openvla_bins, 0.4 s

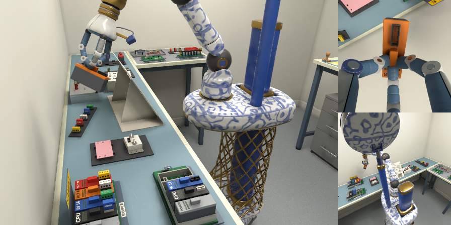R -238 -145 788, -38 91 15, -50 -6 -86, 5, tips 0 -15 145, 8 5 144, -6 1 144. Base. Camera 578, 0 -89 -45

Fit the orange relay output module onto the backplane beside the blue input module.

196 166 99 161 109 94 31 128 128 128 128 128 128 128 128 128 128 128 128
